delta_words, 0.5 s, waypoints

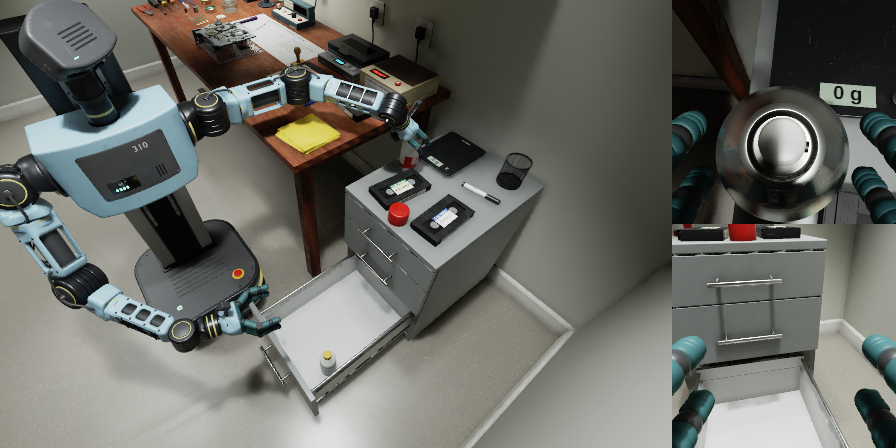R -190 854 407, 90 13 41, 41 0 -91, 89, tips 19 -52 131, 19 53 131, -19 53 131, -19 -53 131. L 255 710 951, 44 80 40, 66 0 -75, 86, tips 19 51 131, 19 -51 131, -19 -51 131, -19 51 131. Camera 1415, -1 77 63, 100 1 0

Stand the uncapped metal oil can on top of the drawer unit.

R right 0t500499500i500501500m500500500r500499500 L left 36 up 82 near 32 tipaway 0 close 1t500499500i500500500m500500500r500500500
